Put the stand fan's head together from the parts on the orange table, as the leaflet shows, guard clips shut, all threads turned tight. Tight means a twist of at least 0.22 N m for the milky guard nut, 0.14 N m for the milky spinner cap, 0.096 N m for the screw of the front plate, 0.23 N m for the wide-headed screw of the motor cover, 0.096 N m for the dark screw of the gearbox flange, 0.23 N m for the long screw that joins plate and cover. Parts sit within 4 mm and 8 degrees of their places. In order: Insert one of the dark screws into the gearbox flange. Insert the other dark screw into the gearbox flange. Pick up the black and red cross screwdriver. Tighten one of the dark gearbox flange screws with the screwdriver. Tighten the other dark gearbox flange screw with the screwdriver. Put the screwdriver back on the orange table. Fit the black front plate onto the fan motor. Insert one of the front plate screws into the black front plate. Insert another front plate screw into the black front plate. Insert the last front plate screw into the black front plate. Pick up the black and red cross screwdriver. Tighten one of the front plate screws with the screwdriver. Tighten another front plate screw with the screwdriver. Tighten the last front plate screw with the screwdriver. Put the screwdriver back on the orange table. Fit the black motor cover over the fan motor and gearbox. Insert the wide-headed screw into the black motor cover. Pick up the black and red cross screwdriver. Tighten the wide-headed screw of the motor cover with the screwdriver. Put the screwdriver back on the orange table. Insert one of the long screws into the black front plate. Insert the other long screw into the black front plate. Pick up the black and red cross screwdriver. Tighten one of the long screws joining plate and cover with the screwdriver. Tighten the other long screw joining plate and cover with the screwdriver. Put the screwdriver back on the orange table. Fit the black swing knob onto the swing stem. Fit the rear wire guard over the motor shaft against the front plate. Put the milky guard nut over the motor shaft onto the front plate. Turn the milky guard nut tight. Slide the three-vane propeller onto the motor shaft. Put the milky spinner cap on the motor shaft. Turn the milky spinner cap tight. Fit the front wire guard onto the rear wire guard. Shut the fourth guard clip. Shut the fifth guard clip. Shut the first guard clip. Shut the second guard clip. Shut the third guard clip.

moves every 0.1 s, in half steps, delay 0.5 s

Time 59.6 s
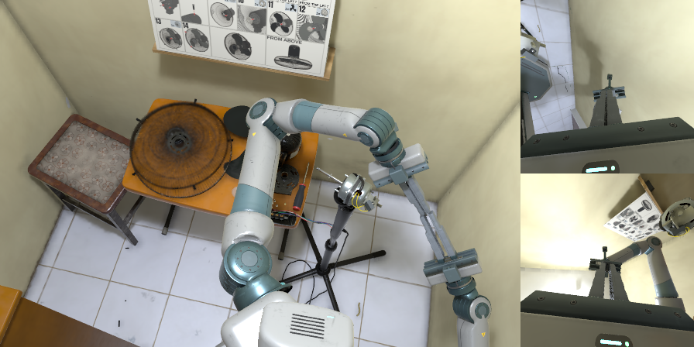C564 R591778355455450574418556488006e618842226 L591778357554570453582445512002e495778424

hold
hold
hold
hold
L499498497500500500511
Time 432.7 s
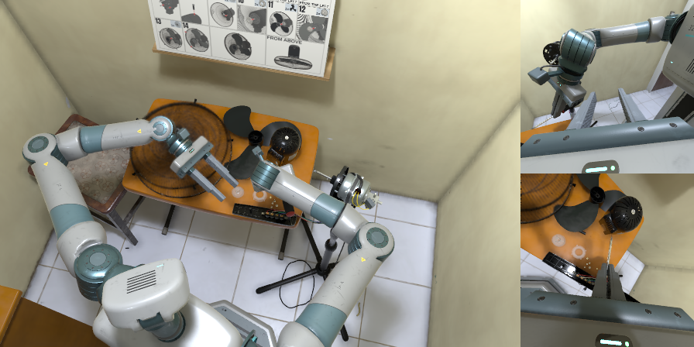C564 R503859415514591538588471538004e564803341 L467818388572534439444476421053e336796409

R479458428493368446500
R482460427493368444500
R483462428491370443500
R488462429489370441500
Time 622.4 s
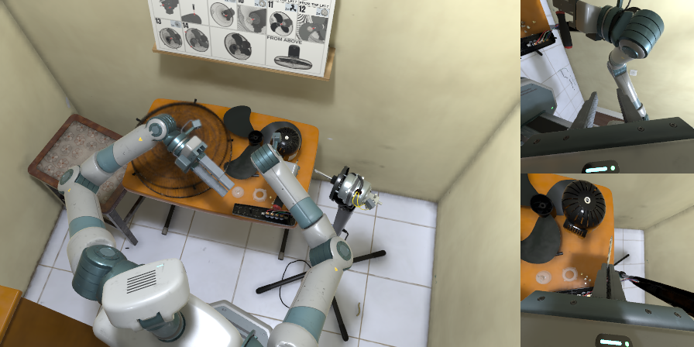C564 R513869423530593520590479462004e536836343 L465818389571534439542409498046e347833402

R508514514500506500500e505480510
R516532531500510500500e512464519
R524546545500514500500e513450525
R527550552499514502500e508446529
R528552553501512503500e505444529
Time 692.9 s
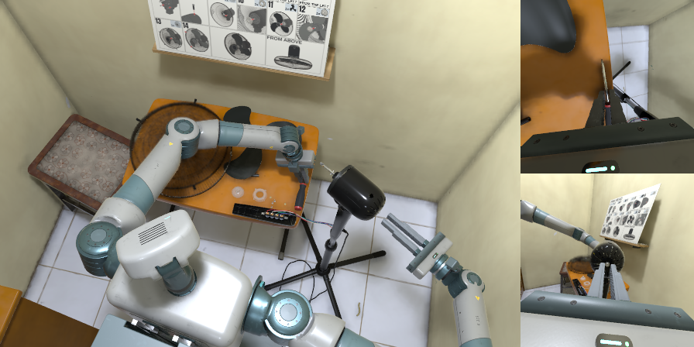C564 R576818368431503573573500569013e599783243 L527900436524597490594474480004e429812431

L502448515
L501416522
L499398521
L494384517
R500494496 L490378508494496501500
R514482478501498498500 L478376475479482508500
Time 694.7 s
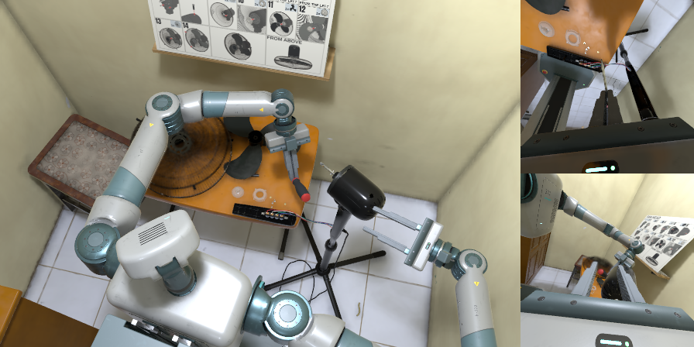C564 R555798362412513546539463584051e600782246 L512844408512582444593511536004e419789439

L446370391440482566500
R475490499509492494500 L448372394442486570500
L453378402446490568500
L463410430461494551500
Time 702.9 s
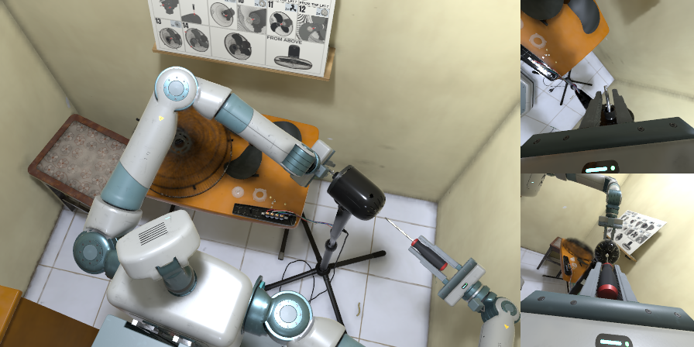C564 R594817349431503573562450561030e594784235 L539823410539586533562449560025e440733419

hold
hold
R490496505520498479500
R484496511540498459500e501518503
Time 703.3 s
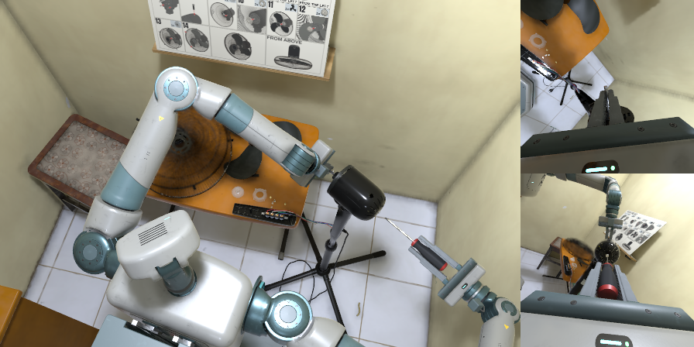C564 R594817349431503573562450561030e594784235 L539823410539586533562450560007e440734419

R481496516555496442500e501522503
R481498516557496439500e501522503
R485498512543498454500e501516503
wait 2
R496498500
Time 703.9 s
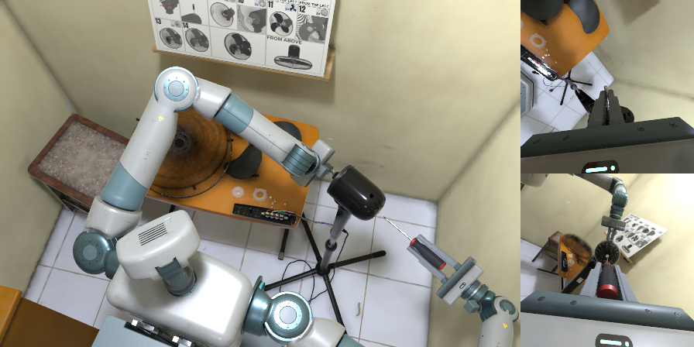C564 R593817351431503573552432552030e594785235 L539823410539586533562450560007e440734419

hold
hold
R496496500
R493496503
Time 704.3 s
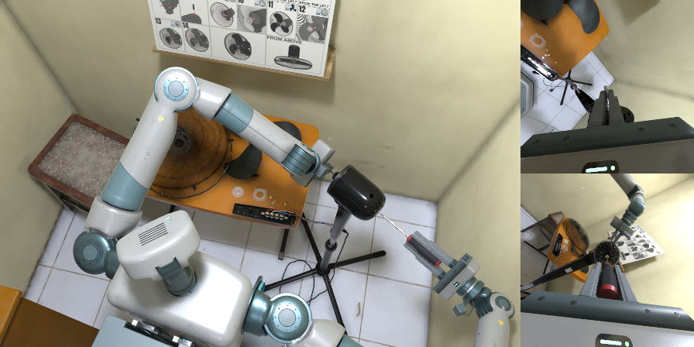C564 R591817353431503573536415538030e594787235 L539823410539586533562450560007e440734419

R490496505
R486496510
hold
hold
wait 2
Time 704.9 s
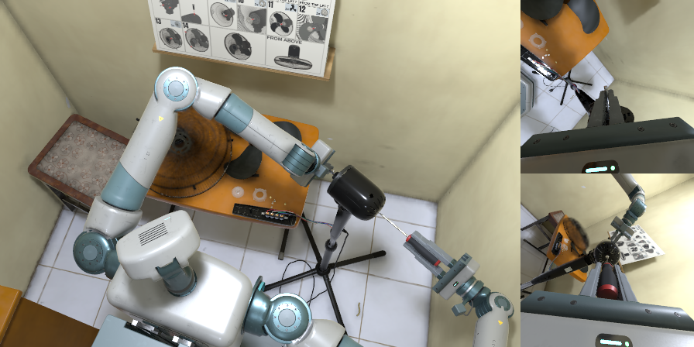C564 R591817353431503573536415538030e594787235 L539823410539586533562450560007e440734419

R491498506471500531500
R491498506440502562500
R491498506414504588500
R491498506405504599500
R491498506400506603500
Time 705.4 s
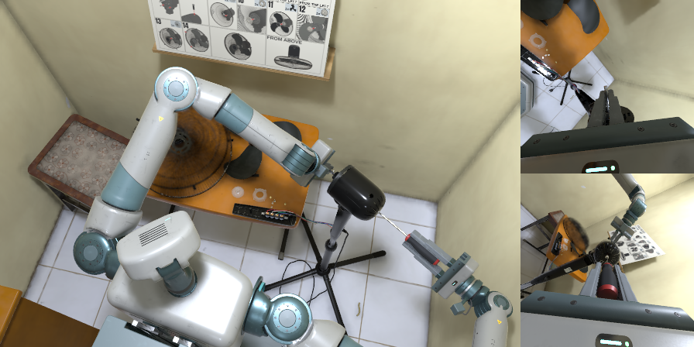C564 R590817353431503573536415538030e594787235 L539823410539586533562450560007e440734419

R491498506399506605500e507480511
R491498506398506604500
R491498506399506605500
R491498506399506605500
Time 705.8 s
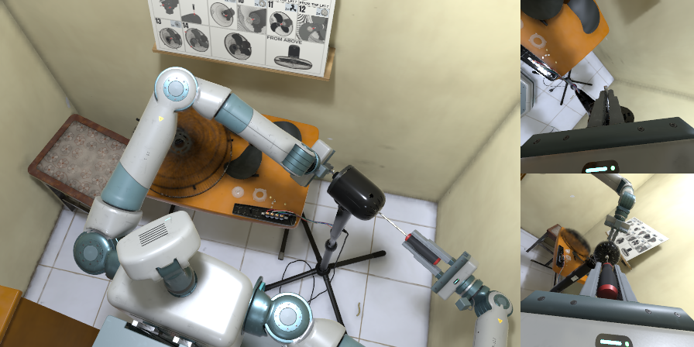C564 R590817353431503572559445559030e595784237 L539823410539586533562450560007e440734419

R490498505398506606500
R491498506397506605500
R490498505397506605500
R491498506397506605500e508488514
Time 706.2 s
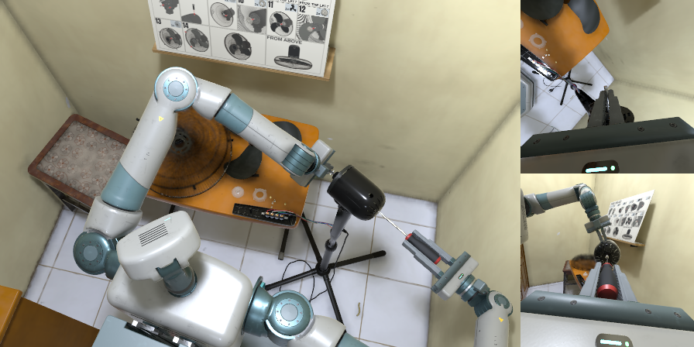C564 R590817353431503572572519567030e596780238 L539823410539586533562450561007e440734419

R490498505398506606500
R491498506398506606500
R490498505397506605500
R491498506397504605500
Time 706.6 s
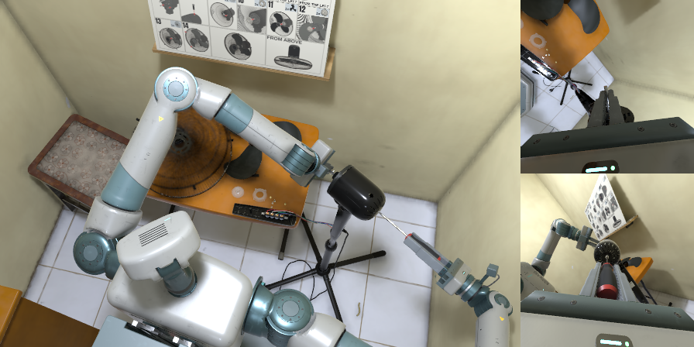C564 R590817353431503572543582537030e597776240 L539823410539586533562450561007e440734419

R490498505397504605500
R490498505397506605500
R490498505397506605500e506490513
R490498505397506605500
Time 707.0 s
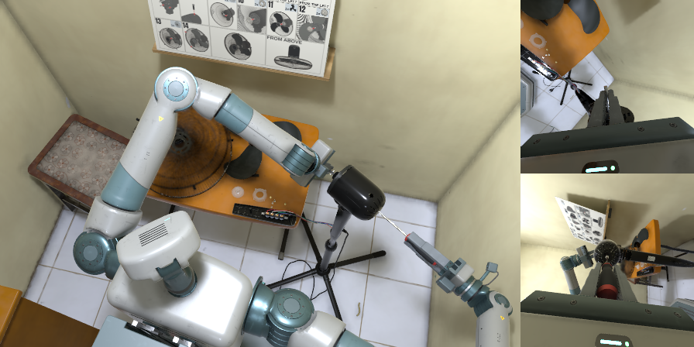C564 R590817353431503573489598485030e597774241 L539823410539586533562450561007e440734419

R491498506397504605500
R491498506397504605500
R491498506397504605500
R491498506397504605500
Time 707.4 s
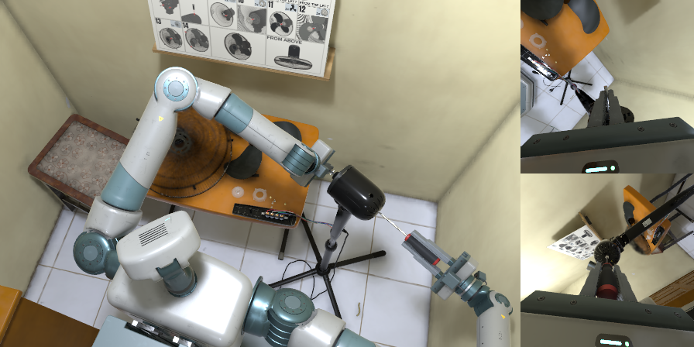C564 R590817353431503572441557442030e598770242 L539823410539586532562450560007e440734419

R491498506397504605500
R490498505397506605500e504488512
R490498505397506605500e504490512
R490498505397504605500
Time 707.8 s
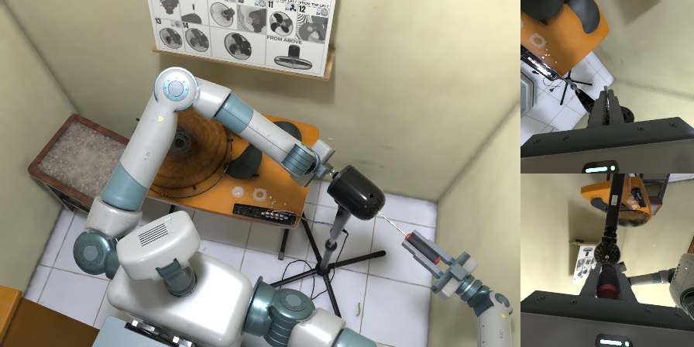C564 R590817353431503572428482433030e598768244 L539823410539586532562450560007e440734419

R491498506401504601500
R491498506427502575500
R490498505456502543500
R490498505
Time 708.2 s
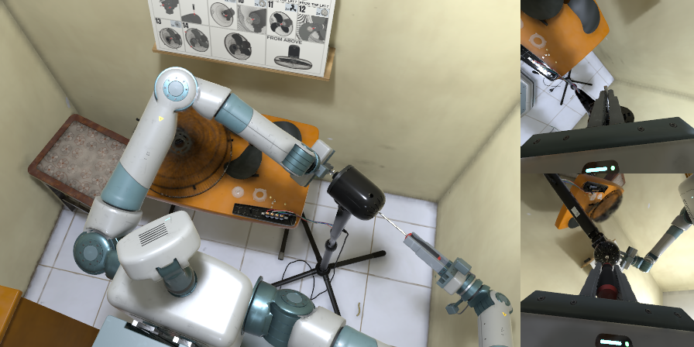C564 R590817353431503572457417463030e599765246 L539823410539586532562450560007e440734419

hold
hold
hold
R496498500
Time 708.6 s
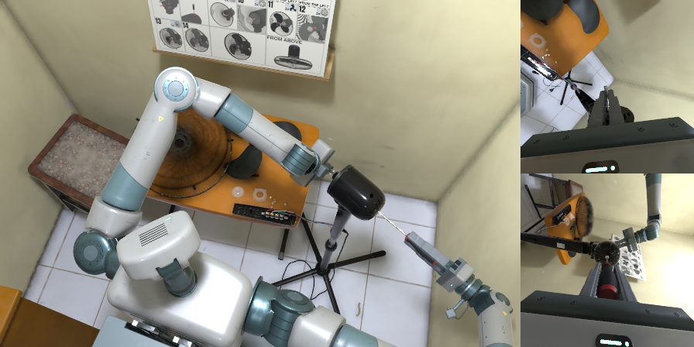C564 R590817354431503572504400508030e599763248 L539823410539586532562450560007e440734419

R501498494502500497500
R503498492528498470500
R503498492560496438500
R501498494585496414500
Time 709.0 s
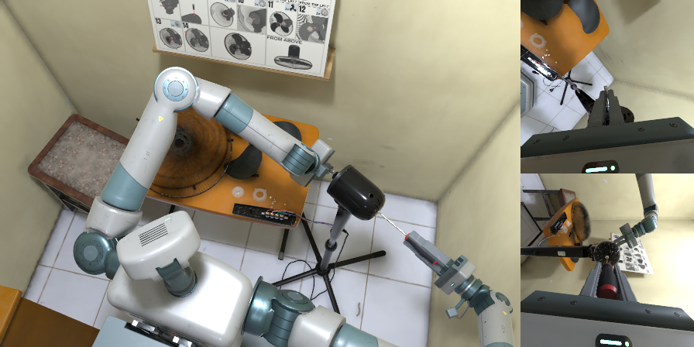C564 R590817354431503573509401512030e599763248 L539823410539586532562450560007e440734419

R499498497595496401500
R497498498600496397500
R497498498601494395500e497524486
R497498498602494394500
R498498499602496394500
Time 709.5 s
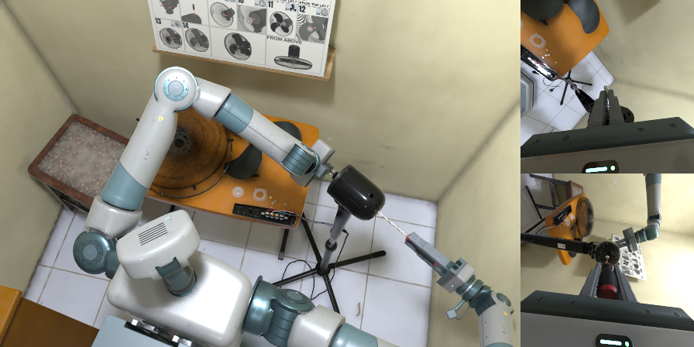C564 R591817353431503572484402488030e599764247 L539823410539586532562450560007e440734419

R498498499602496394500
R496498500602496394500
R496498500601496395500
R497498498601494395500e498522492
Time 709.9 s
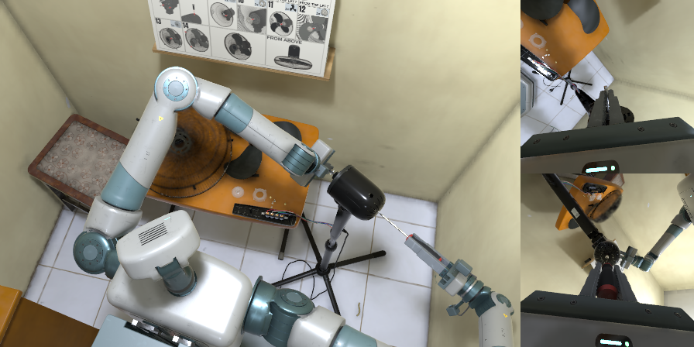C564 R591817353431503572435453440030e598767245 L539823410539586532562450560007e440734419

R498498499602494394500
R498498499602496394500
R498498499602496394500
R498498499601496395500
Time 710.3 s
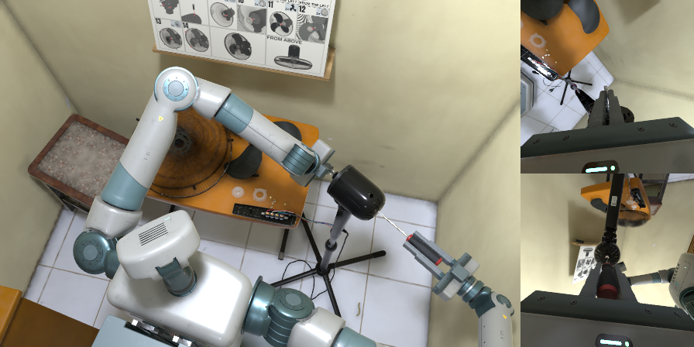C564 R591817353431503573429520432030e598769243 L539823410539586532562450560007e440734419

R498496499602496394500e498526492
R497496501602496394500
R497496501602494394500
R497498501601494395500
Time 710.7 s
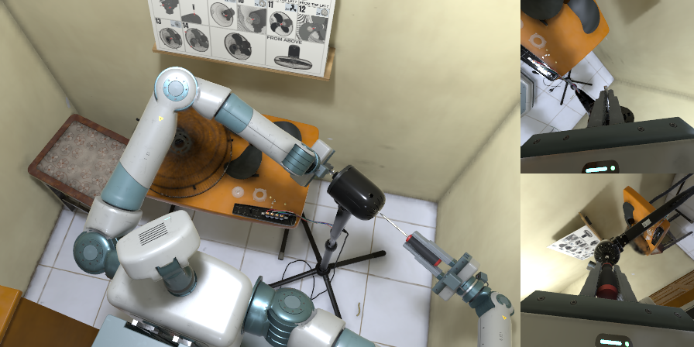C564 R591818353431503572463584461030e597772241 L539823410539586532562450560007e440734419

R498498499601494395500
R498496499602496394500
R498496499602496394500e498526492
R497496498602496394500
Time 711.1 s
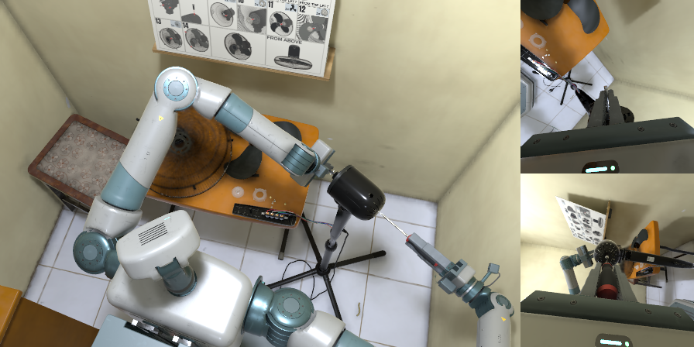C564 R591817353431503573518597513030e596776239 L539823410539586532562450560007e440734419

R496496500602494394500
R497496498601494395500
R497496498601494395500
R497496498596496399500e494530494
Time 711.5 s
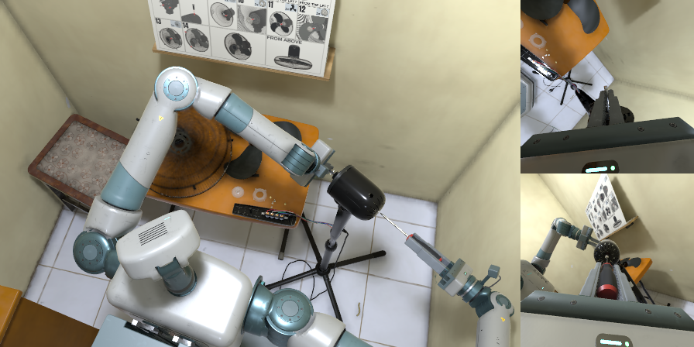C564 R591817353431503573563552557030e596779238 L539823410539586532562450560007e440734419

R497496498570496426500
R497496498542498455500
hold
R497498501
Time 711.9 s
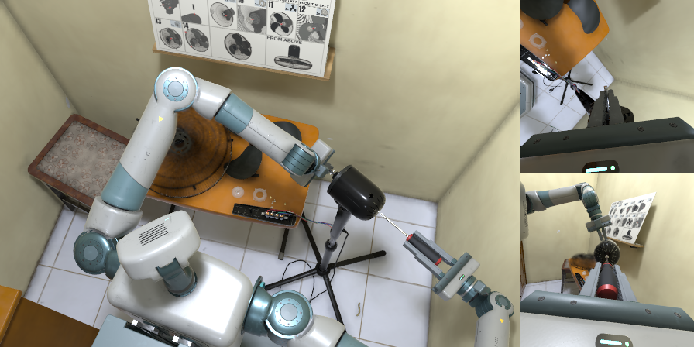C564 R591817353431503572570476567030e595783237 L539823410539586532562450560007e440734419

hold
hold
R496498500
R494498501
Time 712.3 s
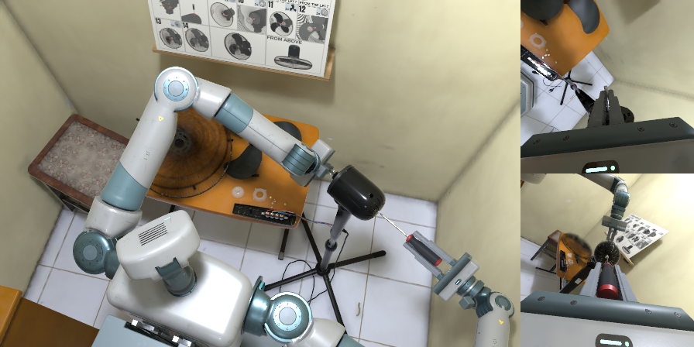C564 R591817353431503572555437555030e594786236 L539823410539586532562450560007e440734419

R490498505
R487498509494500506500
R487496509468502532500
R491496506439504563500
R491496506415504586500
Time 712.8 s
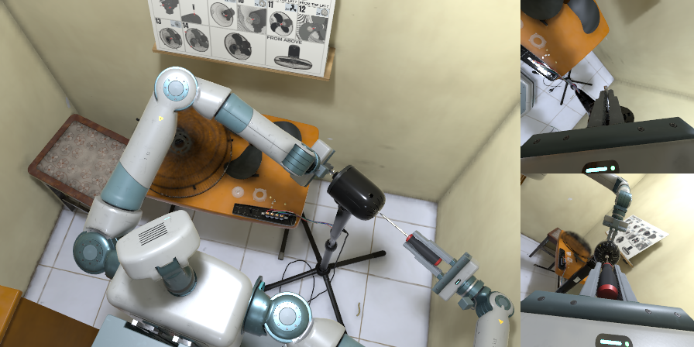C564 R591817353431503572554436554030e594786236 L539823410539586532562450560007e440734419

R492498505405504599500
R492498505399504605500e509480515
R492498505398506606500
R492498505398506606500
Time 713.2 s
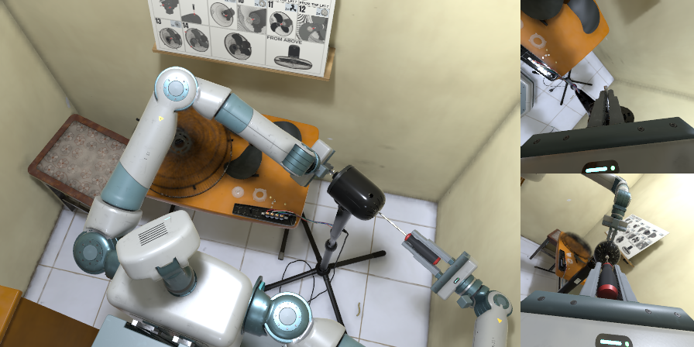C564 R590817354431503572559445559030e595785236 L539823410539586533562450560007e440734419

R491498506396506607500
R491498506396506607500
R491498506396506607500
R491498506396506607500
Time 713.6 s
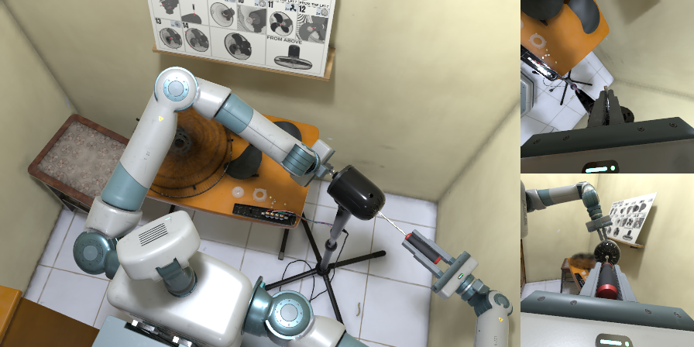C564 R590817354431503572572514568030e596781238 L539823410539586533562450560007e440734419

R491498506396506607500e505488510
R491498506396506607500
R491498506396506607500
R491498506396506607500
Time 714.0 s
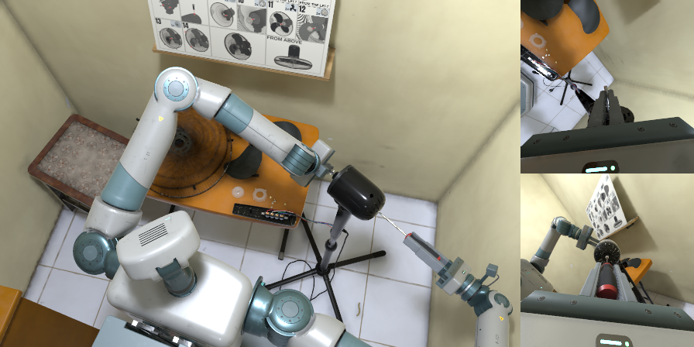C564 R590817354431503572545580539030e597777240 L539823410539586533562450561007e440734419

R491498506396506607500
R490500505396506607500
R490498505396506607500
R490498505394506606500
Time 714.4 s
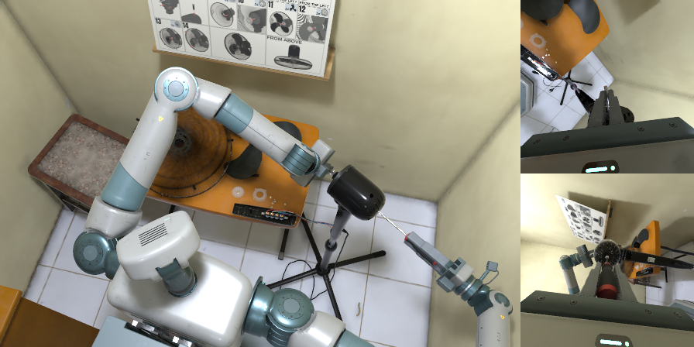C564 R590817354431503572490599487030e597775241 L539823410539586533562450561007e440734419

R491498506394506606500e504486509
R491498506394504606500
R491500506396504607500
R491500506396504607500
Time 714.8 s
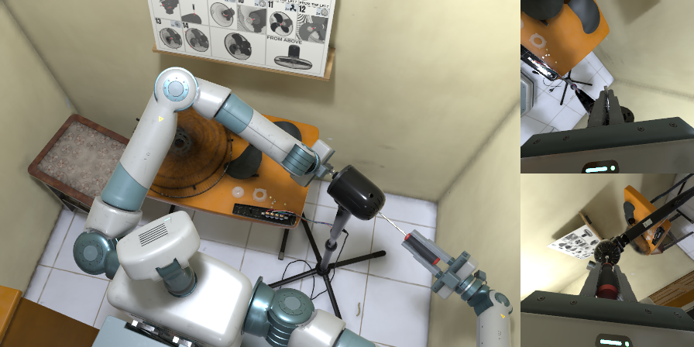C564 R590817354431502572442557442030e598771243 L539823410539586533562450561007e440734419

R490498505396506607500
R490498505394506606500
R490498505394506606500
R491498506396504607500e504490512
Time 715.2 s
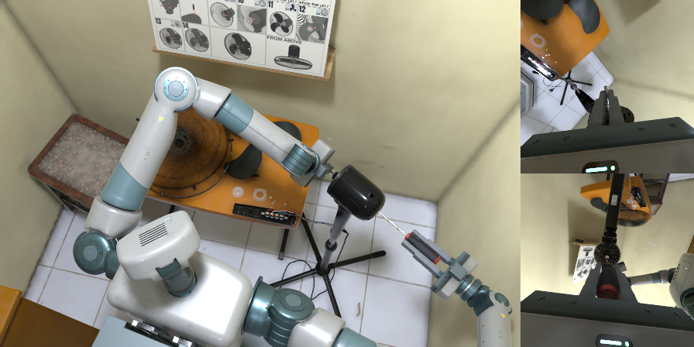C564 R590817354431503572429481432030e598769244 L539823410539586533562450561007e440734419

R491498506400504603500
R491498506426502577500
hold
hold
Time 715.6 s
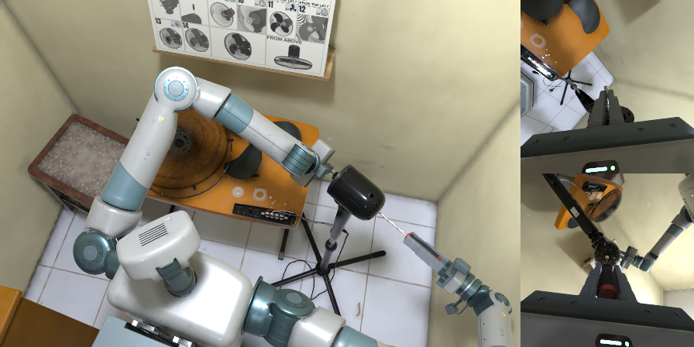C564 R590817354431503573459417464030e599765246 L539823410539586533562450561007e440734419

R490498505491500506500
hold
hold
hold
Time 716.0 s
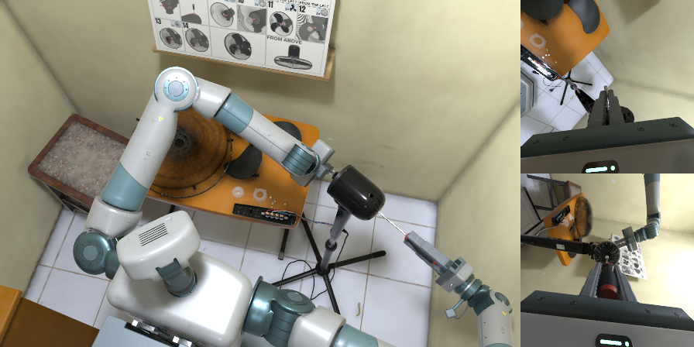C564 R590817354431503572506401509030e599764247 L539823410539586532562450561007e440734419

R497498498
R503498492503500495500
R503498492529498469500
R503498492560498438500
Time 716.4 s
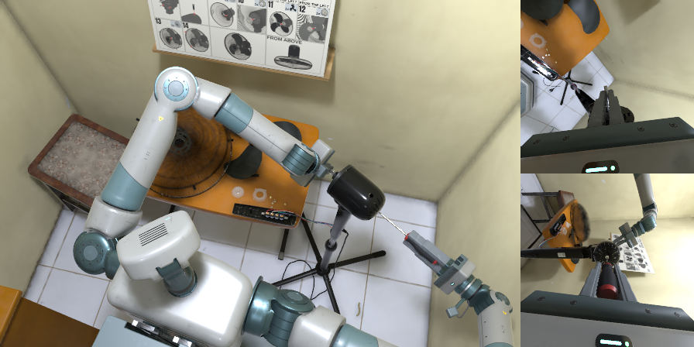C564 R590817354431503572511402514030e599764247 L539823410539586532562450561007e440734419

R501498494586496412500
R498498496596496399500
R497498498601494395500
R497498498602494394500
R498500499602494394500e499528490
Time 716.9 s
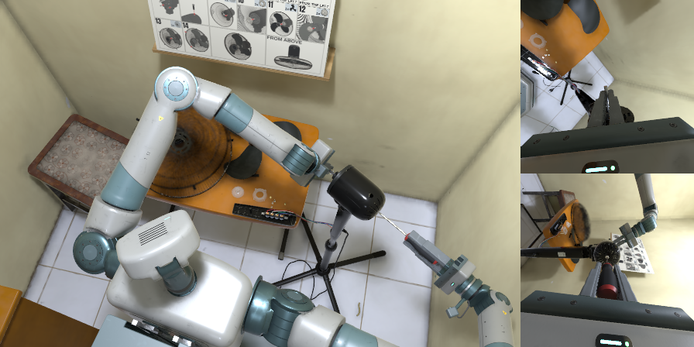C564 R590817353431503572503400507030e599764247 L539823410539586532562450560007e440734419

R498500499602496394500
R498498499602496394500
R497498498602496394500
R497498498602496394500
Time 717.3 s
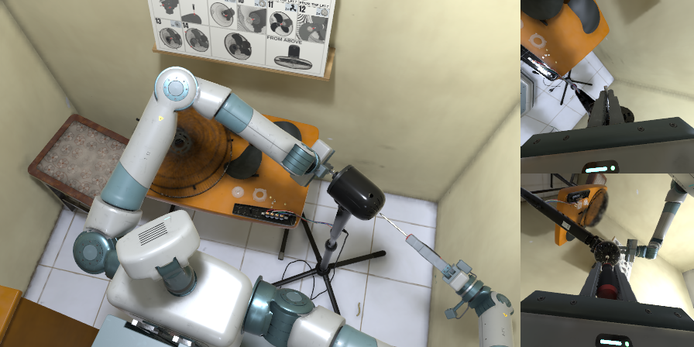C564 R590817353431503572454421459030e599766245 L539823410539586532562450560007e440734419

R497498501602494394500
R497496501602494394500
R497496501602494394500e498526492
R498496499602496394500
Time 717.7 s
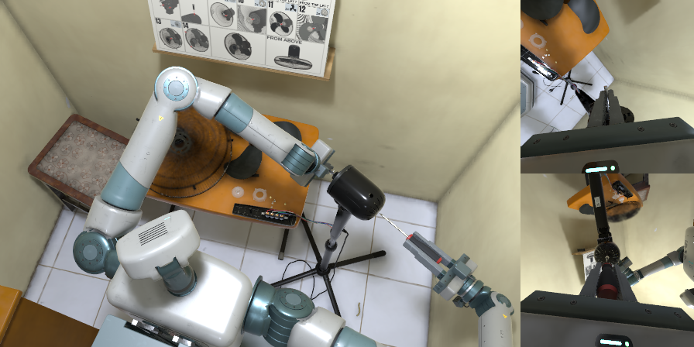C564 R591818353431503572428489432030e598769243 L539823410539586532562450560007e440734419

R498496499603496395500
R498498499602496394500
R498498499603494392500
R498496499603494392500
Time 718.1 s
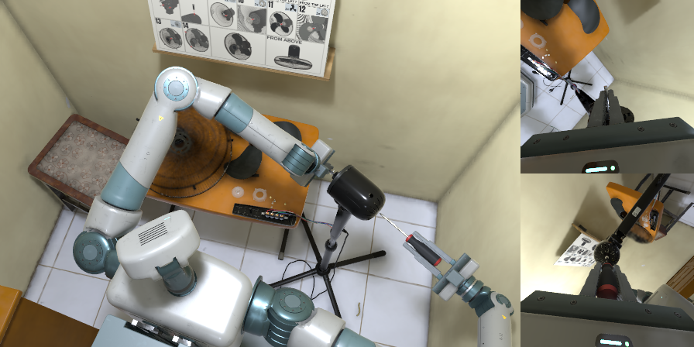C564 R591818353431503572446564445030e597772242 L539823410539586532562450560007e440734419

R498496499602494394500
R497496498602494394500e499524494
R496496500603496395500
R496496500603494395500
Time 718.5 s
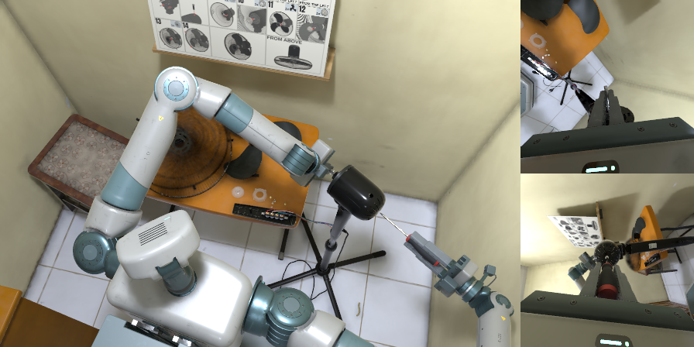C564 R591818353431503573496600492030e597775240 L539823410539586532562450560007e440734419

R497496498602494394500
R498496499602494394500e497528493 Le506502499
R497496498602496394500
R497496498602496394500
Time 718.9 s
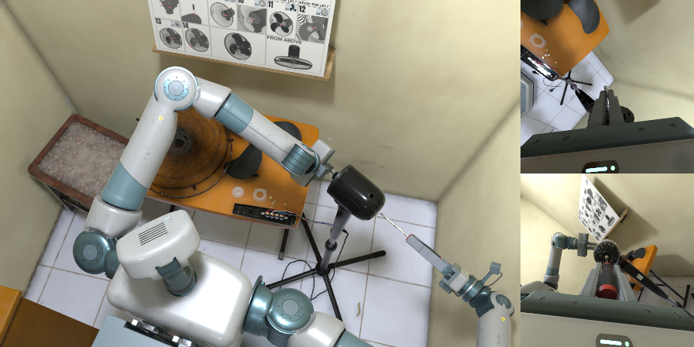C564 R591817353431503572550575544030e596778238 L539823410539586532562450560007e440734419

R497498498597496398500
R497498498573496425500
hold
hold
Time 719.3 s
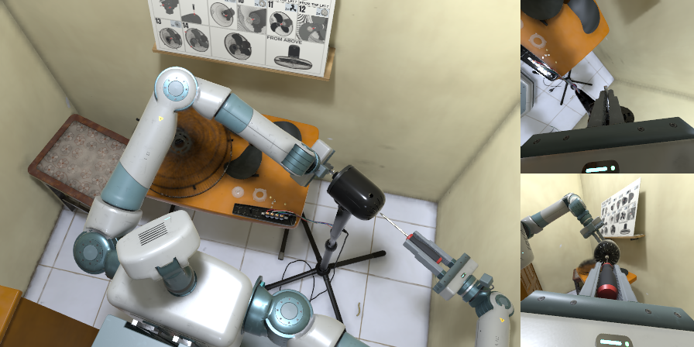C564 R591817353431503572572505569030e595783237 L539823410539586532562450560007e440734419

hold
R497496501502500497500
hold
hold
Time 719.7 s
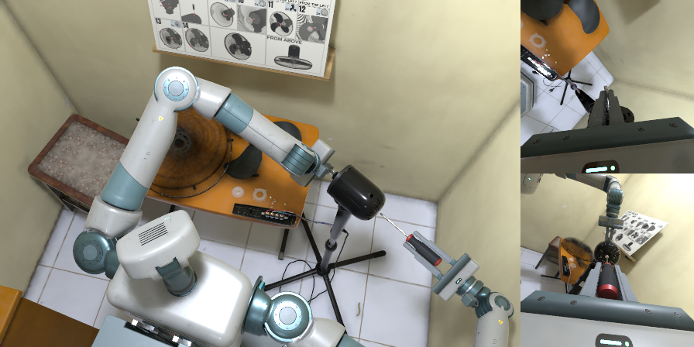C564 R591817353431503573557440556030e594786236 L539823410539586532562450560007e440734419

R496496500
R493496500
R488498504
R486498508494500506500
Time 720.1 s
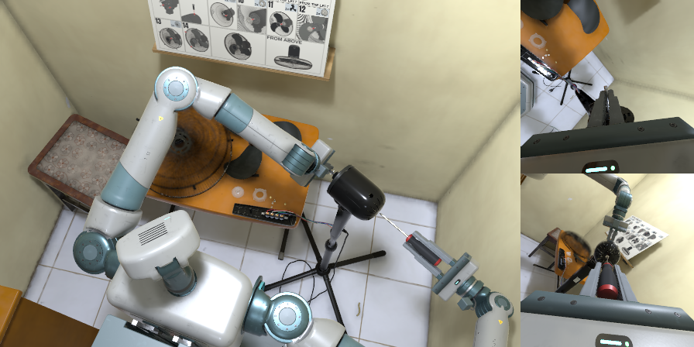C564 R591817353431503572554435554030e594786236 L539823410539586532562450560007e440734419

R487498509468502532500
R491498506439502563500
R491498506415504586500e511480516
R492498505404504601500e510478514
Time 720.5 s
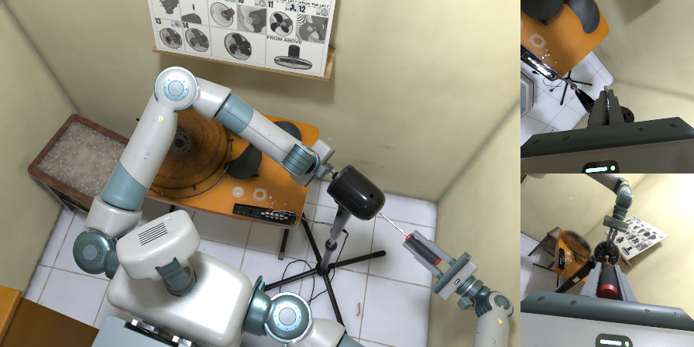C564 R590817353431503572553435553030e594786236 L539823410539586532562450560007e440734419

R492498505399504605500e509480513
R492498505398504606500
R492498505397504605500
R491498506396504607500
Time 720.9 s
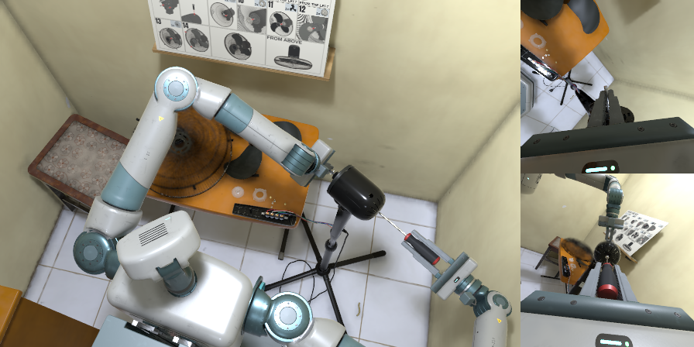C564 R590817354431503573567465565030e595784237 L539823410539586533562450560007e440734419

R491498506396506607500
R491498506394506609500
R491498506396506607500
R491498506396506607500e505486510
